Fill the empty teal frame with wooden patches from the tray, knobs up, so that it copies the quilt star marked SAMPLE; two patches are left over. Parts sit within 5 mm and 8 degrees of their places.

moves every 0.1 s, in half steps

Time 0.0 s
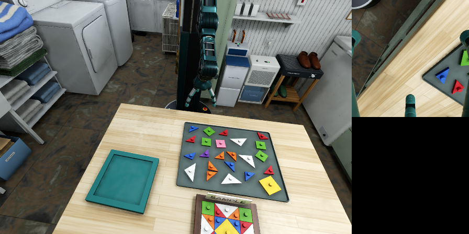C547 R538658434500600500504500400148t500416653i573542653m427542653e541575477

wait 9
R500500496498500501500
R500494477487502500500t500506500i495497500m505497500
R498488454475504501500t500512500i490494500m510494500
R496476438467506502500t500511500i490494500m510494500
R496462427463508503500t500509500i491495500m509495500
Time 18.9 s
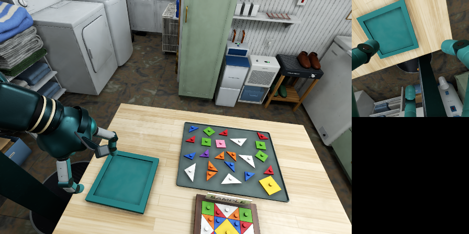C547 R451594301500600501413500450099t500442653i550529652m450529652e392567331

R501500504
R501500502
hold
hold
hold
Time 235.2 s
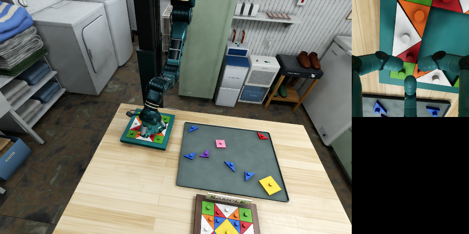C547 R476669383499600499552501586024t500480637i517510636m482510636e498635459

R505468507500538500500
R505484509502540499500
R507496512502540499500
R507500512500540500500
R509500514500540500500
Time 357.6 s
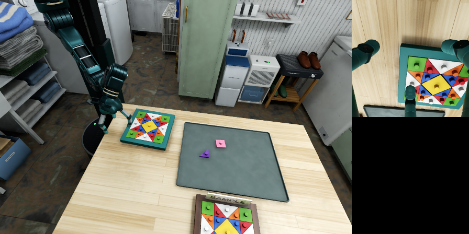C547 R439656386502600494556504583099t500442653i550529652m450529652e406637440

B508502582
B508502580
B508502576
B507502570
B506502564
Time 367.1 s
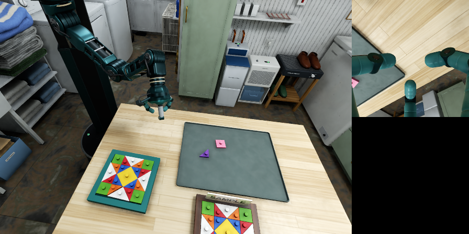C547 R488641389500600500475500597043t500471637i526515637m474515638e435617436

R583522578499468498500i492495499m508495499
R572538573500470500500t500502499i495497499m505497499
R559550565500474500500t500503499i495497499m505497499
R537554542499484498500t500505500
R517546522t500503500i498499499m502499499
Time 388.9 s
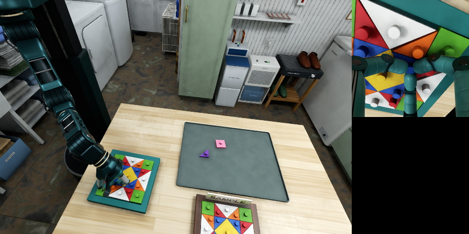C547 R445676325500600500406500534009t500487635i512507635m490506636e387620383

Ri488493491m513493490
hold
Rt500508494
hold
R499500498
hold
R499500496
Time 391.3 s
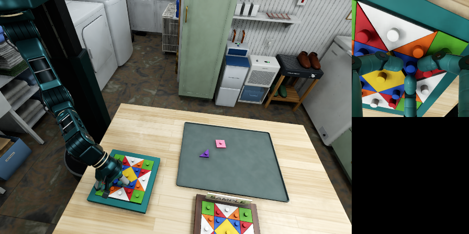C547 R444676324500600500406500534023t500480636i517510636m483510637e388618382

R500480500
R498464505
R481464524499498498500
R463476548500494500500
R457490555
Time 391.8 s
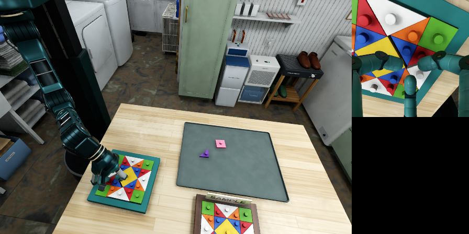C547 R441669328500600500406501533024t500480637i518510636m483510637e385626385

R466496545501496502500
R480500527
R492502512
hold
hold
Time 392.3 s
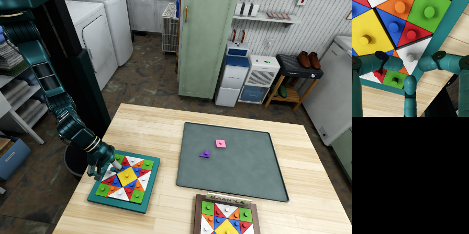C547 R436669335500600500405500531024t500480637i518510636m483510637e381633390

R500510500500498500500
R500522500
R500530500
R500530500
R501524497
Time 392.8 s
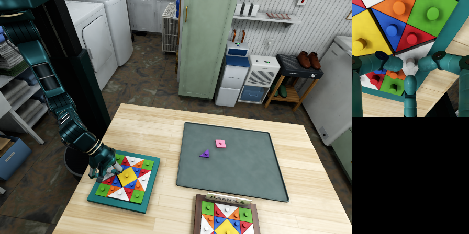C547 R436674335500600500405500530024t500480637i518510636m483510637e381634390

R500516500
R500508500
hold
hold
Rt500503500i498499501m503499500
Rt500506500i496498501m504497500
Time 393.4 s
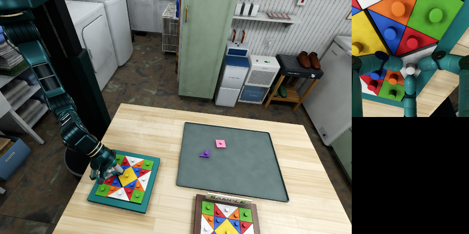C547 R436676334500600500405500530023t500480637i517510636m483510637e381635391

Ri496498500
Rt500505500i495497500m505497500
Rt500504500i495497500m505497500
Rt500504500
Rt500500499i499499499m501499499
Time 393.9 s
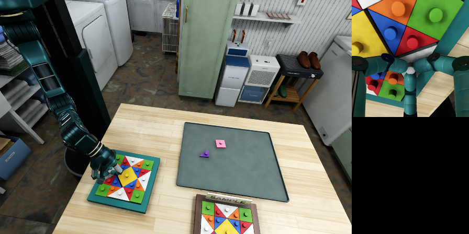C547 R436676334500600500405500530010t500487637i512507638m488507638e381635391

Rt500505495i492496493m508495493
Rt500510491i486492487m515492487
Rt500514489i482489483m519489483
Rt500513491i482490485m518490484
hold
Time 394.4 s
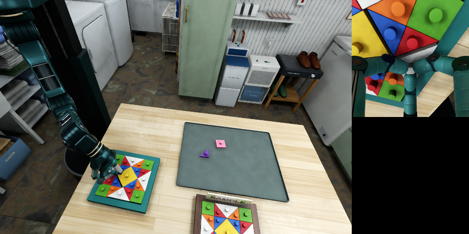C547 R436676334500600500405500530009t500488635i511506636m489506636e380635391

Rt500511492i484491487m516491486
Rt500509494i487493490m513492490
hold
hold
hold
R499500498
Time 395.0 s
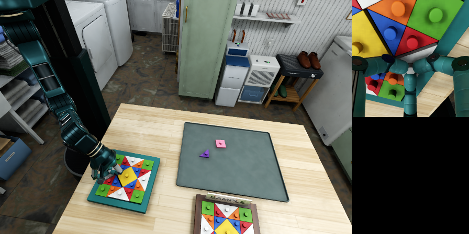C547 R436676334500600500405500530009t500488636i511506636m489506636e380635391

R499500496
hold
R499500496
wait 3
R500498500t500504497i493496495m507496495
Rt500499500i499500500m501500500
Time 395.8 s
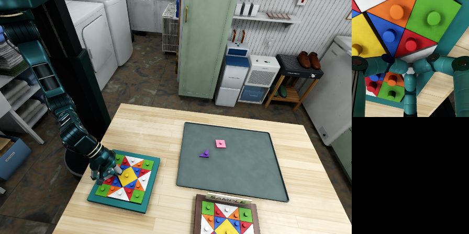C547 R436676334500600500405500530009t500488636i511506636m489506636e380635390

R500496500i501500500m499500500
Rt500498500i502501500m498501500
Rt500498500
R500498500t500497500i502501500m498501500
Rt500495500i505503500m495503500
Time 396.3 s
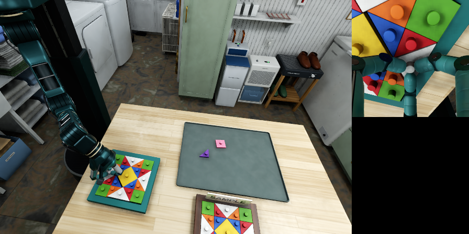C547 R436676334500600500405500530015t500484636i514508636m487508637e381634390

hold
Ri503502500
hold
R500498500
R500484500t500499501
R500466500t500497501i502501500m498501500
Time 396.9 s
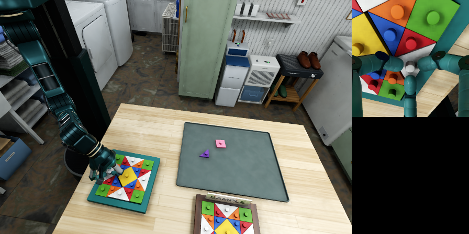C547 R436675334500600500405500530024t500480636i517510636m482510637e381634390

R499438498t500492500i507504500m493504500
R500418500t500490500i509505500m491505500
R501404497
R503402497
R506408493
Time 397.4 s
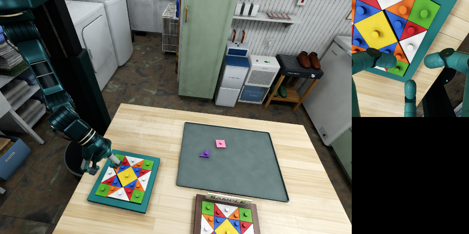C547 R436654333500600499405500530044t500470637i526515636m474515637e384627386

R510418492
R513440489
R515462488
R510486492
hold
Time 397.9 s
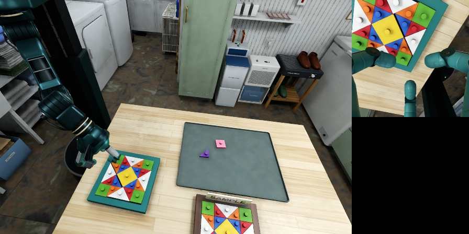C547 R439641331500600500405500530045t500469637i527515637m473515637e388617381

hold
hold
hold
hold
hold
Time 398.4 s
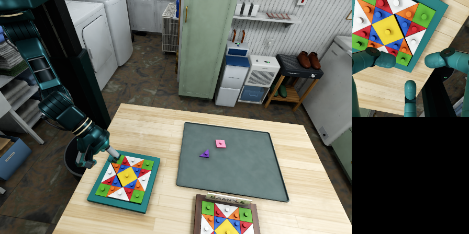C547 R439641331500600500405500530045t500469637i527515637m473515637e388617381

hold
hold
hold
hold
hold
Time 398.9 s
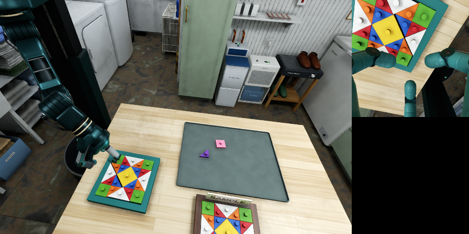C547 R439641331500600500405500530045t500469637i527515637m473515637e388617381

done
